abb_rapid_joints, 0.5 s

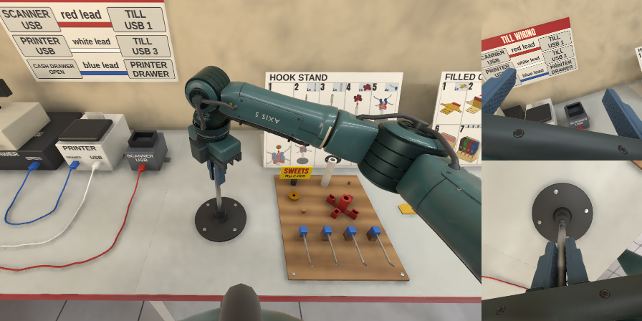R joints 80 2 -77 74 -104 99 116, 481 53 162, 1 0 -100, -73 -69 -1, 11. L joints 22 36 45 143 -115 89 -19, 388 363 445, 98 -18 -7, -19 -88 -43, 110. Torso joints 407. Base. Head 0 42. Camera 114 1 542, 74 0 -67, 0 -100 0
T_ROB_R: MoveAbsJ [79.6,1.7,-77.3,73.6,-104.3,98.5,116.2], vmax, fine, tool0;
T_ROB_R: g_MoveTo 11.5;
T_ROB_L: MoveAbsJ [21.8,36.0,44.7,143.3,-115.2,89.2,-19.0], vmax, fine, tool0;
T_ROB_L: g_MoveTo 110.0;
Set_torso [407.0];
Set_base [0.0,0.0,0.0];
Set_head [0.0,42.0];

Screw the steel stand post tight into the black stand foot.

T_ROB_R: MoveAbsJ [79.0,2.5,-76.5,74.9,-104.5,98.3,122.5], vmax, fine, tool0;
T_ROB_R: g_MoveTo 0.0;
T_ROB_L: MoveAbsJ [21.8,36.1,44.8,143.5,-115.2,89.2,-18.8], vmax, fine, tool0;
Set_head [0.2,41.9];
